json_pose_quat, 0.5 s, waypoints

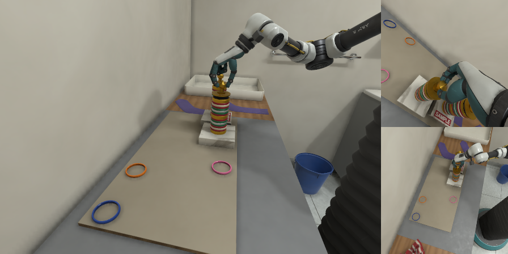R 452 -449 254, 1 0 -100, 95 -31 1, 23, tips 16 28 124, 23 66 125, 6 66 125, -10 41 57, -22 42 51. Base. Camera 733 240 438, -20 -87 -45, -98 21 2
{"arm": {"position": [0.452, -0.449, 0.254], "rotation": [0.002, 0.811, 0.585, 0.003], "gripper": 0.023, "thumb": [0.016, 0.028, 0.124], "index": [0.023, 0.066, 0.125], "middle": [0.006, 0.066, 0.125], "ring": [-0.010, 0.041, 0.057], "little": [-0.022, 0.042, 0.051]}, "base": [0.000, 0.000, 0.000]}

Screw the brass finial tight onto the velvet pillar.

{"arm": {"position": [0.453, -0.450, 0.253], "rotation": [0.001, 0.956, 0.293, -0.002], "gripper": 0.021, "thumb": [0.016, 0.027, 0.125], "ring": [-0.011, 0.042, 0.056], "little": [-0.021, 0.041, 0.051]}}
